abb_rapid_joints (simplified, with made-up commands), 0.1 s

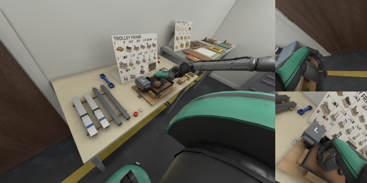R joints 52 124 -66 121 110 -22 -8, 389 -493 825, 0 0 -100, 100 3 0, 16, tips 12 33 123, 25 62 125, 6 65 125, -10 42 56, -22 42 51. L joints -34 61 72 127 65 -86 33, 391 497 929, 0 0 -100, -90 -44 0, 31, tips 15 -24 125, 24 -70 125, 6 -70 125, -10 -40 66, -21 -39 60. Torso joints 157. Base. Head -42 34. Camera 170 -59 1199, 46 -55 -69, -65 -74 16
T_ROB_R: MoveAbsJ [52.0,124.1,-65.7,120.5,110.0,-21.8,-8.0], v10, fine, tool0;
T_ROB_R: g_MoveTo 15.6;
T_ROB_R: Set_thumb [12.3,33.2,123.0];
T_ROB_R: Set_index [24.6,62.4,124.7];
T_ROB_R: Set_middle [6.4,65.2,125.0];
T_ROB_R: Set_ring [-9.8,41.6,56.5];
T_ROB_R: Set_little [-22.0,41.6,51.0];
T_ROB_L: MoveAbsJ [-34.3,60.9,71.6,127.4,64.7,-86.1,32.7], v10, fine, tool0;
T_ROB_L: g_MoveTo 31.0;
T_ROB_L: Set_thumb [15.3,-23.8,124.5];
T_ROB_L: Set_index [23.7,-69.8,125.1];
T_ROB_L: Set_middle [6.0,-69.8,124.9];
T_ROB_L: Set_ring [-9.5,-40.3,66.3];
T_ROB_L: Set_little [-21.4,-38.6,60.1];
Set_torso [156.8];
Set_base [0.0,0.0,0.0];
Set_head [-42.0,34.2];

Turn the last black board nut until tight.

T_ROB_R: MoveAbsJ [38.5,129.0,-58.1,123.0,101.1,-14.4,12.3], v600, fine, tool0;
T_ROB_R: g_MoveTo 0.3;
T_ROB_R: Set_thumb [19.2,61.1,111.0];
T_ROB_R: Set_index [21.8,48.8,119.8];
T_ROB_R: Set_middle [5.5,48.2,118.1];
T_ROB_R: Set_ring [-9.9,42.1,56.0];
T_ROB_R: Set_little [-21.7,41.6,51.0];
T_ROB_L: g_MoveTo 30.8;
T_ROB_L: Set_thumb [15.4,-23.5,124.6];
T_ROB_L: Set_index [23.7,-70.5,124.8];
T_ROB_L: Set_middle [6.4,-69.9,124.9];
T_ROB_L: Set_ring [-9.5,-40.3,66.5];
T_ROB_L: Set_little [-21.1,-38.6,59.8];
